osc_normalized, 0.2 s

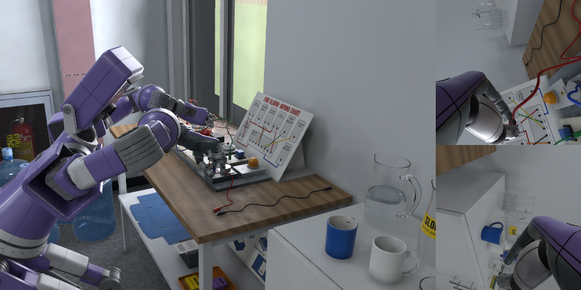R 502 -248 1044, 16 -85 -50, 98 19 0, 6, tips 15 31 124, 15 62 125, 7 43 74, -10 40 66. L 563 203 1035, 61 61 -50, -70 71 0, 0, tips 15 -36 124, 16 -59 126, 7 -44 66, -10 -42 59. Base. Camera 284 -1325 1552, 19 91 -36, 98 -20 1

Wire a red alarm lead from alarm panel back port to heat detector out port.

[0.000, 0.000, 0.000, 0.000, 0.000, 0.000, 0.86, 0.000, 0.000, 0.000, 0.000, 0.000, 0.000, 0.000, 0.000, 0.000, 0.000, 0.000, 0.000, 0.000, 0.000, 0.000, 0.000, 0.000, 0.000, 1.00, 0.000, 0.000, 0.000, 0.000, 0.000, 0.000, 0.000, 0.000, 0.000, 0.000, 0.000, 0.000, -0.119, -0.049, 0.168]
